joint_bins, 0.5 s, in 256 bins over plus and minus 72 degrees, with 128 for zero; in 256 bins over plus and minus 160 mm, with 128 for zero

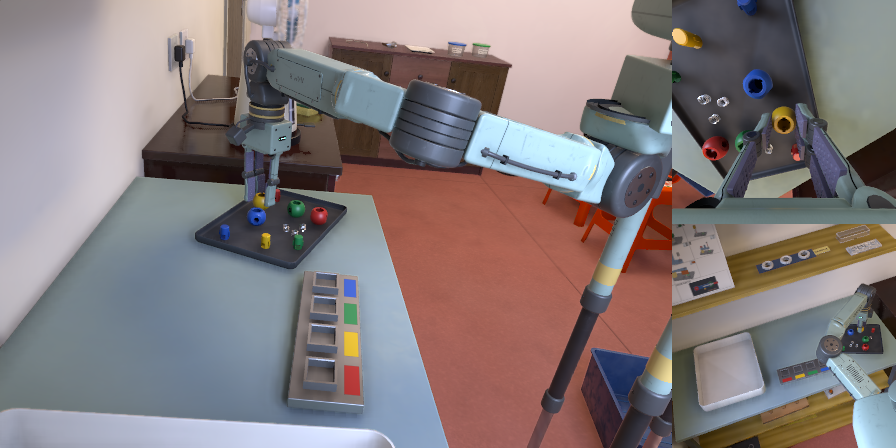R joints -36 104 92 82 76 90 -105, 806 -52 45, 0 0 -100, 86 -51 0, 28. Torso joints 559. Camera 579 837 440, 8 -90 -44, -98 -14 11

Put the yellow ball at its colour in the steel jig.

113 132 121 138 125 132 122 0 129
